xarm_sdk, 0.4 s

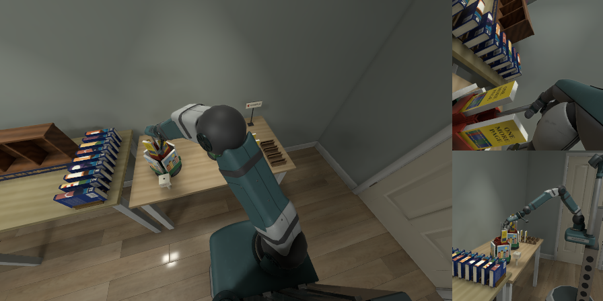R 616 417 314, 47 -2 -88, 46 86 23, 30, tips 15 16 124, 15 78 125, 7 45 69. Base. Head -9 50. Camera 16 161 873, 63 -10 -77, -16 -99 0
arm.set_servo_cartesian([615.9, 417.4, 313.5, 165.5, 24.6, 145.5])
arm.set_gripper_position(268)
arm.move_thumb(14.9, 16.1, 124.3)
arm.move_index(14.9, 78.1, 125.0)
arm.move_middle(6.6, 44.6, 69.1)
base.move(0.0, 0.0, 0.0)
head.move(-9.0, 50.3)

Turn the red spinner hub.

arm.set_servo_cartesian([562.4, 458.0, 309.3, 165.4, 31.1, 155.4])
arm.set_gripper_position(274)
arm.move_thumb(14.9, 14.2, 124.1)
arm.move_index(14.7, 78.5, 124.9)
arm.move_middle(6.6, 43.6, 74.1)
head.move(-8.9, 50.3)
